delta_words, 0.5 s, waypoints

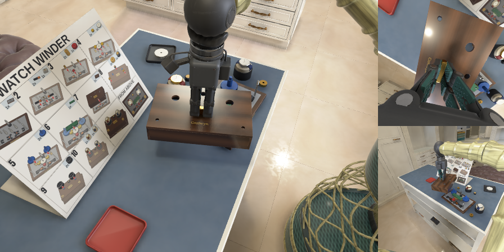R 42 486 476, 0 100 -1, 11 1 99, 12. Base. Camera 653, 2 76 65, 100 -3 0

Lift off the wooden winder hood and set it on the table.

R left 41 down 43 near 57 cw 25 close 12 B500500500
